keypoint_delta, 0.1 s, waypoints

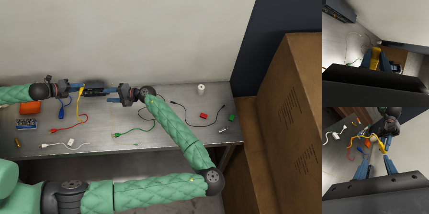R -241 1341 906, -94 29 17, -22 -91 34, 46. L -388 1353 963, 78 44 45, 47 -88 3, 24. Camera 1624, 1 85 53, 100 -2 0

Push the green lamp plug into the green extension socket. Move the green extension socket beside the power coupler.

R511478500536548494508560498 L488514510482548485498501495
